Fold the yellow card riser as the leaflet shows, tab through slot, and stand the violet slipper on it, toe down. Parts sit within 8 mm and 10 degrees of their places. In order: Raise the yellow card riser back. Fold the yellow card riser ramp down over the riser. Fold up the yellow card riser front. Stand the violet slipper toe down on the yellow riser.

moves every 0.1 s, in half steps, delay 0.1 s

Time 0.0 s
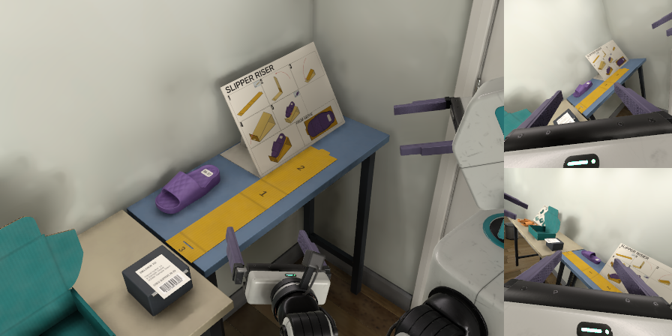C537 R574664500402515513511483598128e667718518 L494665421481520596596526514128e505724335

hold
R500498500 L500496500
R500490500e500488500 L500488500e500488500
R500478500e500478500 L500478500e501478502
R500468500e502468499 L500470500e503470500
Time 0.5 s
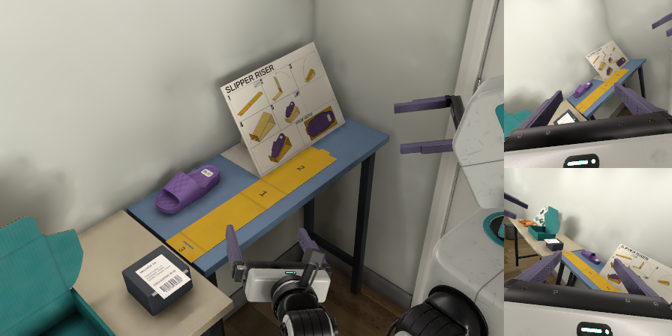C537 R574662500402515513511483598128e667717518 L494663421481520596596526514128e504722335

R500460500e500460500 L500460500e500460500
R500450500e498450504 L500450500e496450498
R500450500e496448505 L500450500e496448498
R500456500e498456501 L500456500e497456500
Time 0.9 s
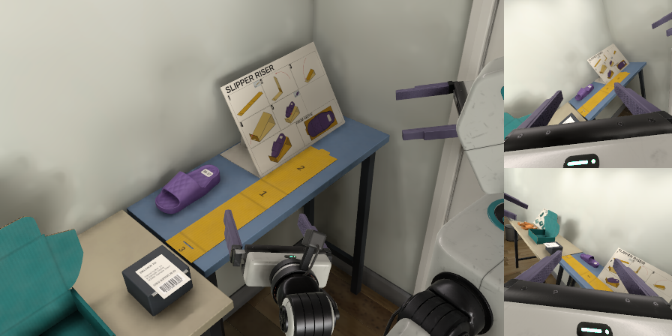C537 R574652500402515513511483598128e667708518 L494653421481520596596526514128e504713335

R500456500e498458501 L500458500e498458501
R500460500e500462500 L500460500e500462500
R500462500e500462500 L500460500e500462500
R500462500e502464499 L500462500e502464499
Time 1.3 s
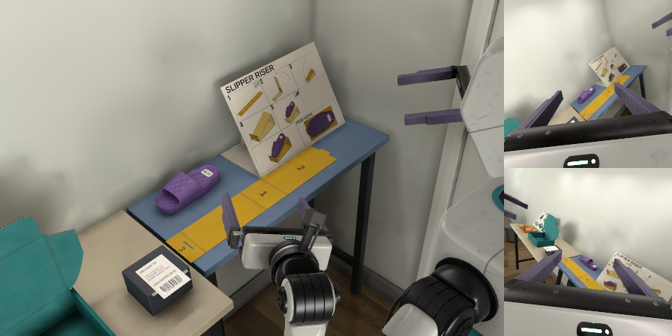C537 R574643500402515513511483598128e666698518 L494644421481520596596526514128e504703335

R500460500e500460500 L500462500e502462499
R500462500e502462499 L500464500e501464502
R500462500e502462499 L500462500e501462502
R500460500e500460500 L500460500e500460500
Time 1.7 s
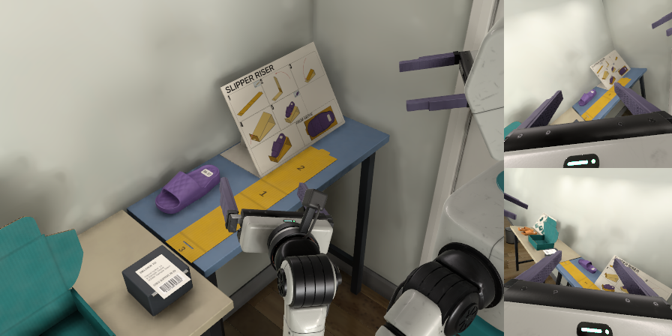C537 R574634500402515513511483598128e666689518 L494635421481520596596526514128e504695335

R500460500e500460500 L500460500e500460500
R500460500e500460500 L500458500e500458500
R500458500e500460500 L500458500e500458500
R502460499e500460500 L500460500e500462500
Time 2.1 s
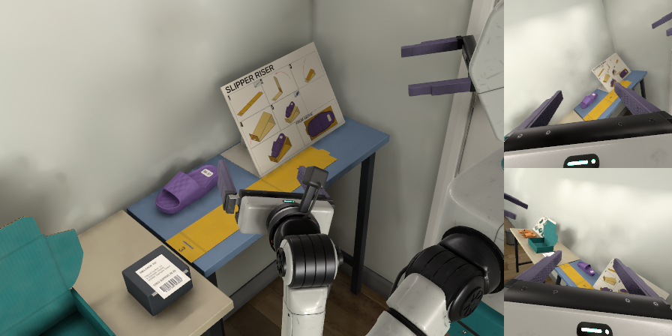C537 R574625501402515513511483598128e666680518 L494626421481520596596526514128e504685335

R500462500e500462500 L500462500e500464500
R500462500e500462500 L500462500e500462500
R500466500e500466497 L500466500e503466500
R499474498e505476494 L500474500e507476503
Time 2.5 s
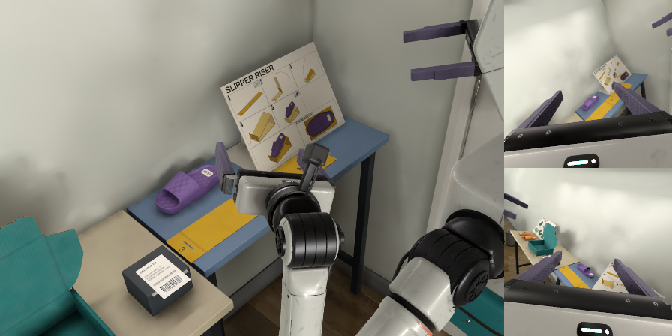C537 R574616500402515513511483598128e666672518 L494617421481520596596526514128e504677335

R499486498e504486495 L500486500e507486503
hold
hold
hold
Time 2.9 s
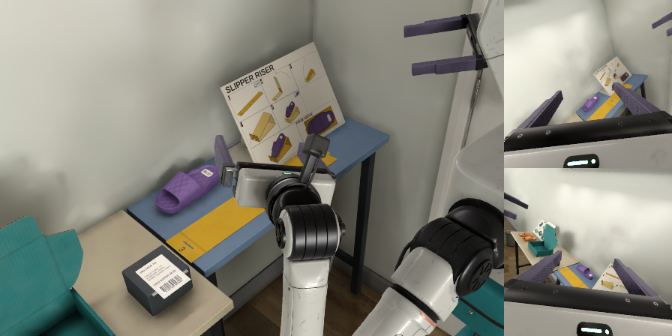C537 R574614500402515513511483598128e667668517 L494615421481520596596526514128e505673335

hold
hold
R493526497499492496500 L503514515500504493500
R483556493499484491500 L510532532498510484500
R477580489499478488500 L514548547495516476500
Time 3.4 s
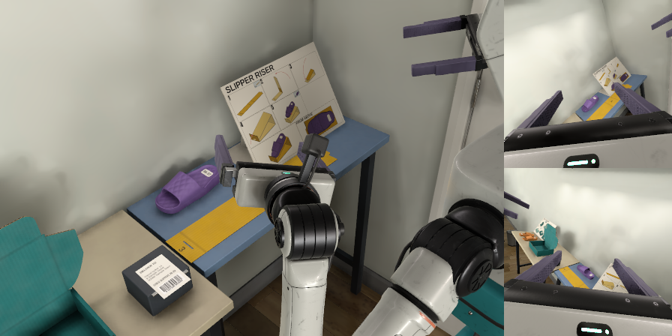C537 R573616500402517511508483598128e667670517 L494616422482521596596524513128e505674335

R476596483499472488500 L518556556495520472500
R478602476499470491500 L524560561493522473500
R483602473495472493500e518570443 L531560564493524476500
R489602471493472497500e520568435 L535562566489526478500
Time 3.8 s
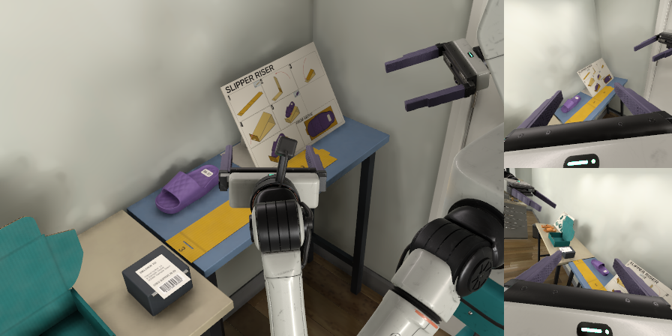C537 R568636496403524491487484598128e672684508 L498628434501527596600504498128e507677335

R492600469494474502500e525564428 L540562567487528482500
R497598465492478506500e529558420 L546560568487528485500
R503592463490482507500e529552416 L548558564485528489500
R507578468490488507500 L543550553485526493500
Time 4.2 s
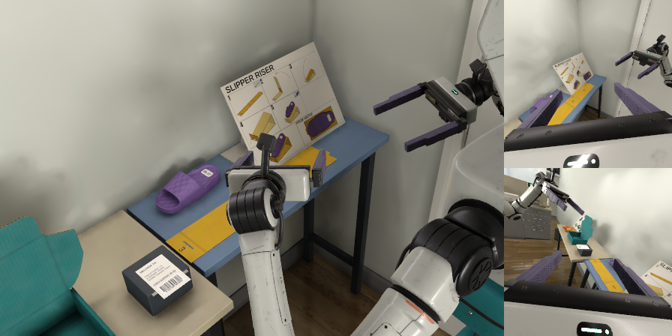C537 R566659489407522471468489594128e677699491 L507642449526533591597488477128e503671335

R507562475493492507500 L536540543488520496500e466422504
R507556478493494507500 L534536537489518498500e470402502
R507546483495496506500 L528530529490514500500e475408506
R508532487497498502500 L517520520494510502500e482444513
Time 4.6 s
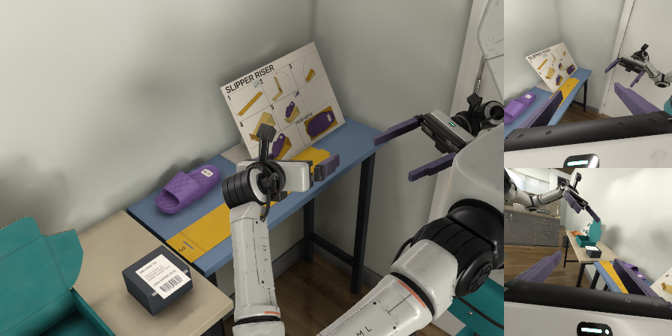C537 R567674483408514463462493592128e683706474 L516652460543541581590481462128e496653336

R506524488497500502500 L510514515497506502500e488494521
R505524489497500502500 L512512514497506502500e488534535
R505526489497500502500 L515516514494508502500e486540539
R506524491497500502500 L513516515494508502500e487534541
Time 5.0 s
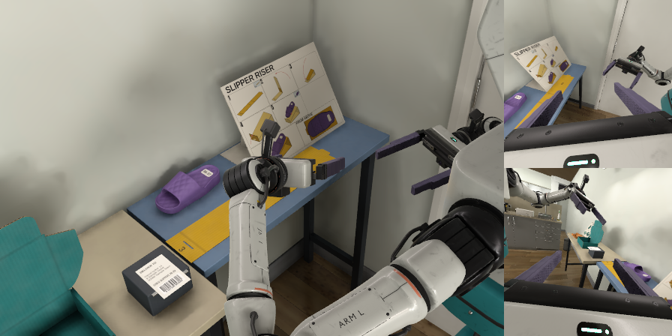C537 R569680480408510462462494592128e685708466 L520656463547545576588480457128e492650341

R506524491497500502500 L515514514494508502500
R508532487495502503500 L520520518492510503500
R518556477493506507500 L534538530486516508500
R526574472491510509500 L546554541481522511500
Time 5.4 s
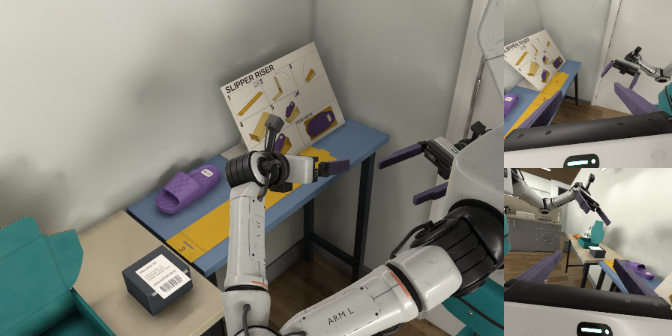C537 R570687477407506463462496593128e688709459 L523660467552550570585479452128e489657351

R526570474492510506500 L551558540478524513500
R519550479494508502500 L547558535478524518500
R509526489 L540556533479522519500
R502508496500500500500 L535556529481520521500
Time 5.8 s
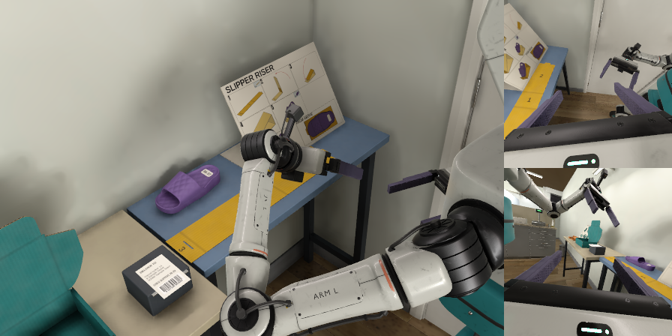C537 R576701472405500469469500595128e693707440 L534673475557565550577479440128e487664375

R500500500 L530556525480518524500e506484581
L528554522481516526500
L522552521482514527500
L517552520484512529500
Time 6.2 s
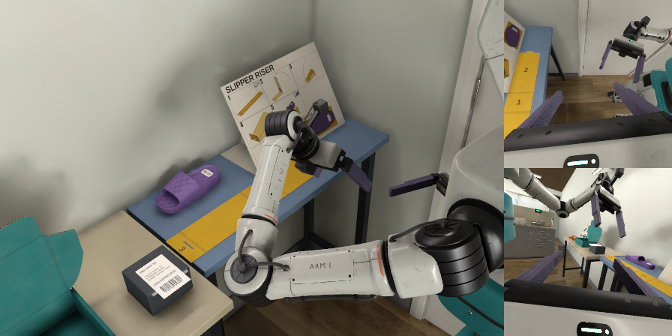C537 R576702472405500470470500595128e693707439 L541685481550581531571482432128e489662395

L513550518483512532500
L509548516483512532500
L504544517485510530500
L499542516486508532500
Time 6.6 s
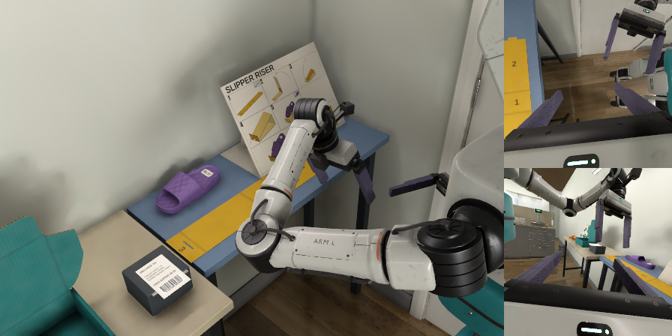C537 R576702472405500470470500595128e693707439 L544697485532594515568488428128e494659411

L496542515487508534500
L494538516489508533500
L495530513491506526500
L496522508494504519500
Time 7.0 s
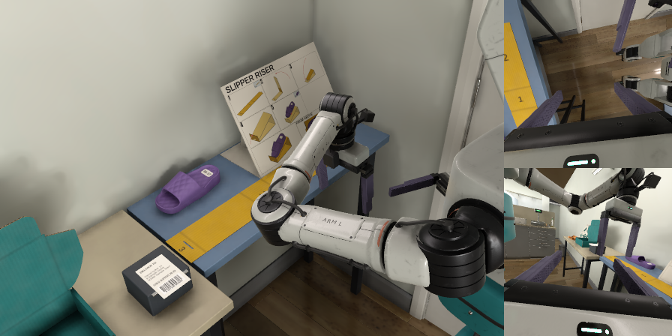C537 R576702472405500469469500595128e693707439 L543706489508600503565497424128e501656423

L497512502
L500504500500500503500
L500500500
hold
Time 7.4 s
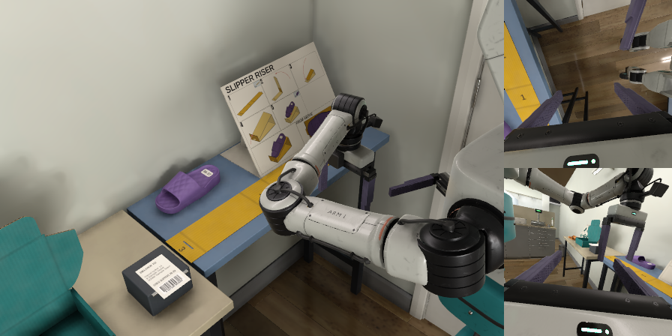C537 R576702472405500469469500595128e693707439 L543709490500600500564500423128e504655427

B502500500
B509500502
B521500504
B534500506
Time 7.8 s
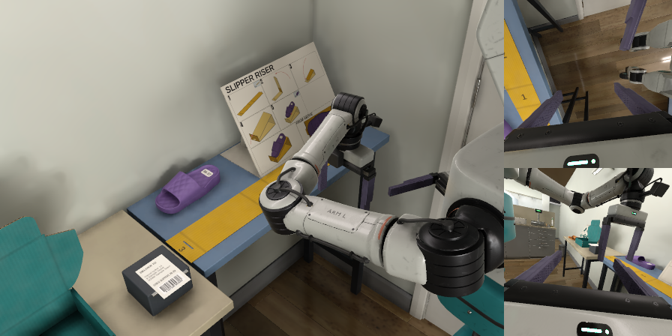C537 R575701472405500469469500595128e692707441 L542709491499600500564501423128e503655428

B545500507
B553501509
B558501510
B561500510
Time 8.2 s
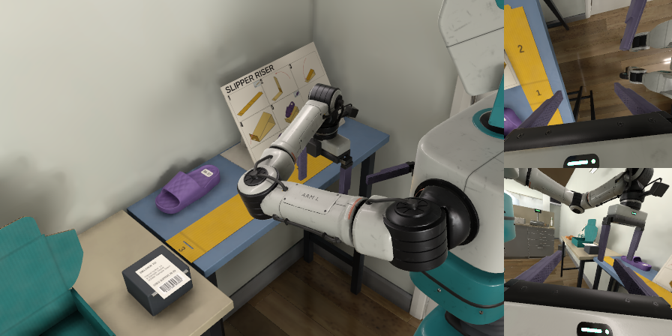C537 R562702487406500467467500594128e680707457 L528709505499600500566501425128e491655441

B560500510
B557501510
B550501509
B541500507
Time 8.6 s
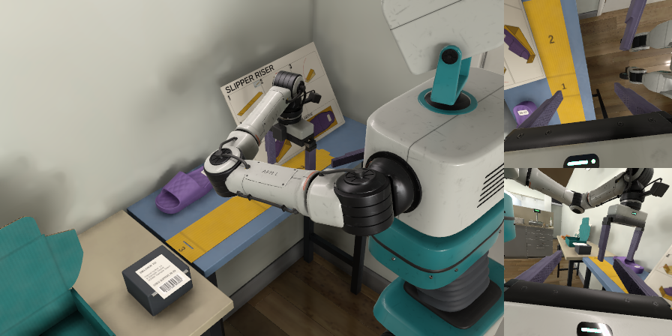C537 R544702507407500464464500593128e662707481 L509709524500600500568500427128e474655458

B530500505
B518500503
hold
hold
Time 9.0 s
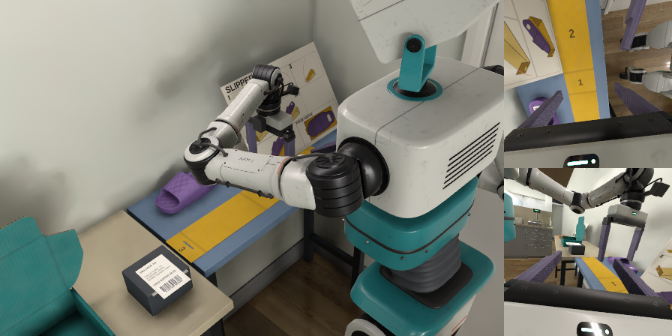C537 R533702517407500462462500593128e653707493 L498709533500600500569500428128e465655467

hold
hold
hold
hold
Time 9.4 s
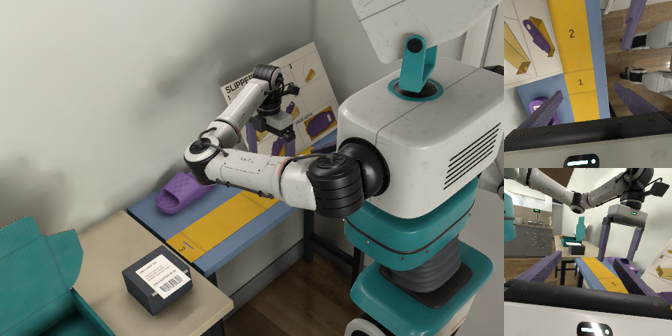C537 R534702517407500463463500593128e653707493 L499709533500600500569500428128e465655467

hold
R499502505 L496524509
R496502509 L491550520
L490572527
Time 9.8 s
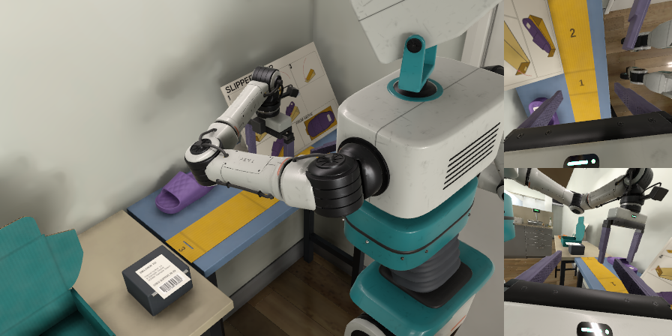C537 R533702517407500463463500593128e652707493 L498713534500600500569500428128e465656467

L491582531
R500500500 L495576526
L501560521
L503532512
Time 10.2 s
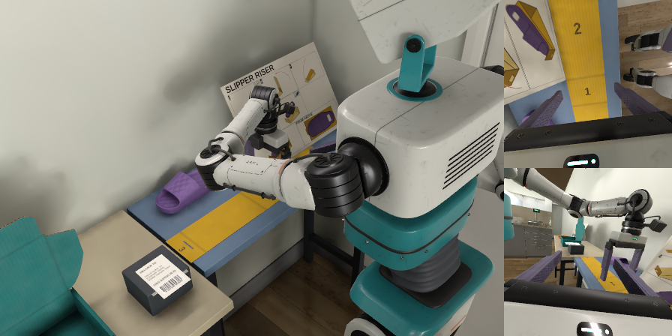C537 R533702518407500463463500593128e652707494 L496729540500600499569500428128e470662470

L502510503
hold
hold
L498518501
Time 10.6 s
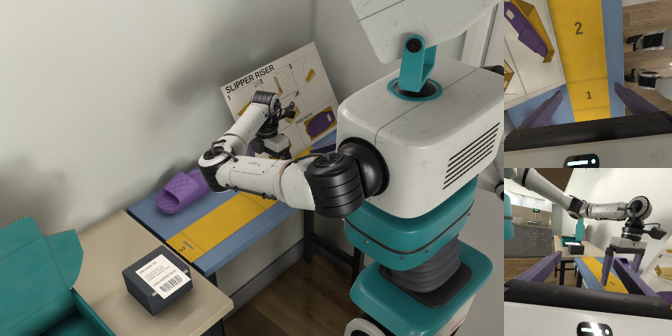C537 R533702518407500463463500593128e652707494 L497732541500600500569500428128e471663471

L498534501
L498532501
L501522502
L500514500
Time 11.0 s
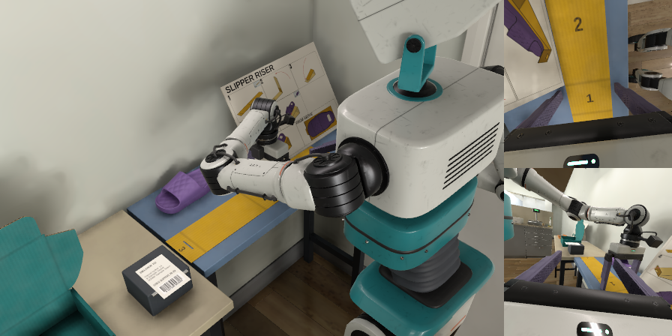C537 R533702518407500463463500593128e652707494 L496738541500600500569500428128e472665471

L500510500
hold
hold
L500506500500500500472
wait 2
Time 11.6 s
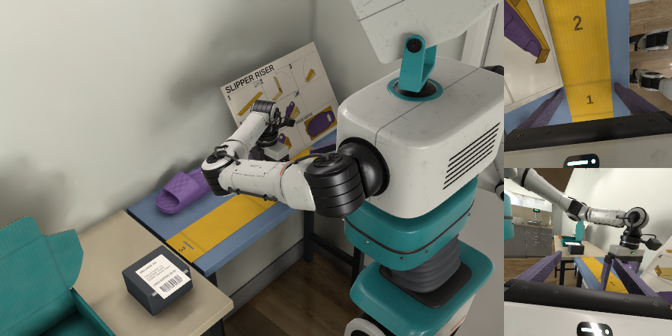C537 R533702518407500463463500593128e652707494 L497739541500600500569500428128e473666471

hold
hold
hold
hold
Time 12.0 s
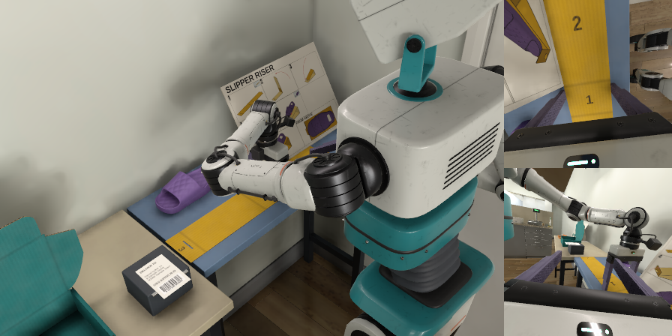C537 R533702518407500463463500593128e652707494 L496739542500600500569500428111e473666471

hold
L502494499508500493500
L503484501514500485500
L501478502520500479500
L500478500522500475500
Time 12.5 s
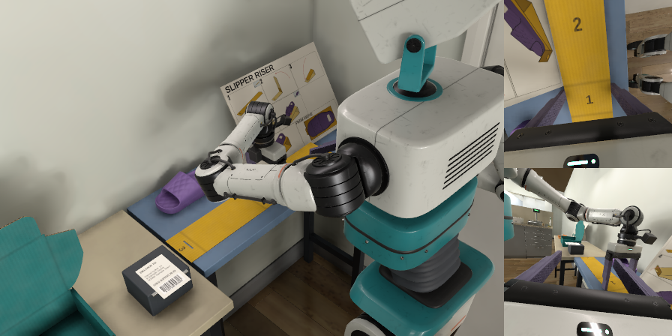C537 R533702518407500463463500593128e652707494 L497737542507599507569500428111e469667467

L500480500524500474500
L499480498524500474500
L499480498524500474500
L498482497524500474500
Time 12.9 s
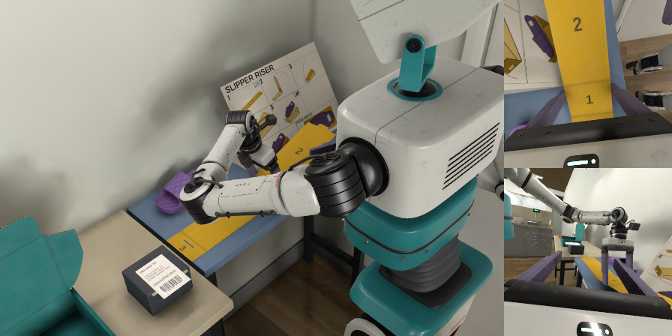C537 R533702518407500463463500593128e652707494 L497732541526593525569500428111e462670453

L497482495524500474500
L495482496526500473500
L494484494526500473500
L493486492524500474500
